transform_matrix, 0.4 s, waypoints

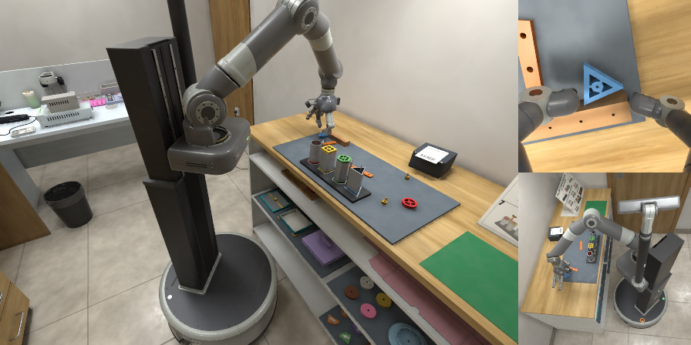R 431 482 48, -1 1 -100, -42 91 2, 46, tips 0 -36 158, 30 124 157, 0 34 160, -30 125 157. Base. Camera 406 -704 605, -20 79 -58, 97 23 -2
matrix: -0.906 -0.424 -0.006 0.431 -0.424 0.906 0.014 0.482 0.000 0.015 -1.000 0.048; gripper: 0.046; thumb: 0.000 -0.036 0.158; index: 0.030 0.124 0.157; middle: 0.000 0.034 0.160; ring: -0.030 0.125 0.157
base: 0.000 0.000 0.000

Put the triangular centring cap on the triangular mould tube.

matrix: -0.899 -0.438 -0.006 0.432 -0.438 0.899 0.013 0.480 0.000 0.014 -1.000 0.025; index: 0.030 0.124 0.158
